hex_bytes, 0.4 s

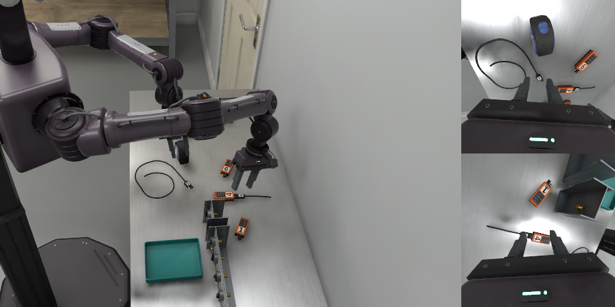R 148 1085 932, -20 95 -25, -83 -30 -47, 48. L -54 1085 1053, 20 95 -22, 97 -17 14, 34. Base. Camera 1182, 7 71 70, 99 -10 0

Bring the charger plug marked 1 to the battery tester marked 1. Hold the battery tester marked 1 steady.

92C807893823898BAC90C7348328B282E8045D8B10800800800
